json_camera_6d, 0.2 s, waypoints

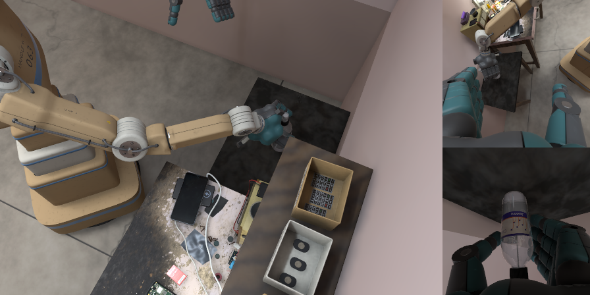R 220 -63 1343, 60 6 80, -44 -81 38, 55, tips 0 -41 179, 43 40 183, 14 40 183, -14 40 183, -43 40 183. L -75 -416 1204, 13 92 38, -88 -6 46, 156, tips 0 97 180, 43 -93 183, 14 -93 183, -14 -93 183, -43 -93 183. Camera 1188, 1 -43 -90
{"right": {"position": [0.220, -0.063, 1.343], "rotation": [-0.670, 0.579, 0.464, -0.436, -0.813, 0.385], "gripper": 0.055, "thumb": [0.000, -0.041, 0.179], "index": [0.043, 0.040, 0.183], "middle": [0.014, 0.040, 0.183], "ring": [-0.014, 0.040, 0.183], "little": [-0.043, 0.040, 0.183]}, "left": {"position": [-0.075, -0.416, 1.204], "rotation": [-0.450, 0.395, -0.801, -0.883, -0.065, 0.464], "gripper": 0.156, "thumb": [0.000, 0.097, 0.180], "index": [0.043, -0.093, 0.183], "middle": [0.014, -0.093, 0.183], "ring": [-0.014, -0.093, 0.183], "little": [-0.043, -0.093, 0.183]}}

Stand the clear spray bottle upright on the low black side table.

{"right": {"position": [0.220, -0.061, 1.348], "rotation": [-0.671, 0.579, 0.463, -0.437, -0.813, 0.385], "gripper": 0.041, "thumb": [0.000, -0.028, 0.177], "index": [0.043, 0.033, 0.182], "middle": [0.014, 0.032, 0.182], "ring": [-0.014, 0.033, 0.182], "little": [-0.043, 0.033, 0.182]}, "left": {"position": [-0.075, -0.416, 1.205], "rotation": [-0.449, 0.395, -0.802, -0.884, -0.065, 0.463], "gripper": 0.156, "thumb": [0.000, 0.097, 0.180], "index": [0.043, -0.093, 0.183], "middle": [0.014, -0.093, 0.183], "ring": [-0.014, -0.093, 0.183], "little": [-0.043, -0.093, 0.183]}}
